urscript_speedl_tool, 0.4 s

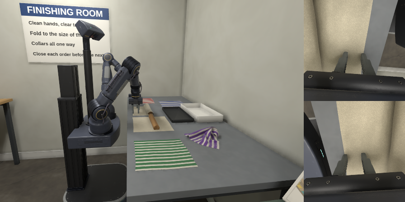R -127 388 1283, 0 100 0, 99 0 14, 33. L -151 388 1441, 0 100 0, -99 0 -15, 31. Base. Camera 401, 0 22 97, 100 -1 0

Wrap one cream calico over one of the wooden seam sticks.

speedl(in_tool([0.000, 0.007, -0.005, 0.00, 0.01, 0.00]), a=5) # right
rq_move(200) # right
speedl(in_tool([0.000, -0.006, -0.002, 0.01, 0.00, 0.00]), a=5) # left
rq_move(201) # left
set_base([0.000, 0.000, 0.000])
